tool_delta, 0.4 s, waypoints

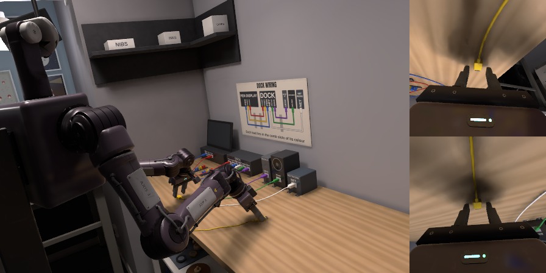R 119 531 935, 50 86 8, -16 0 99, 39. L -203 524 1225, -31 89 34, -74 0 -67, 39. Base. Camera 554, -3 22 98, 99 15 0

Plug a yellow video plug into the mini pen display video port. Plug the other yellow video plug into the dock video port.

R503500505500500499500 L506500512500500500500 B500500500
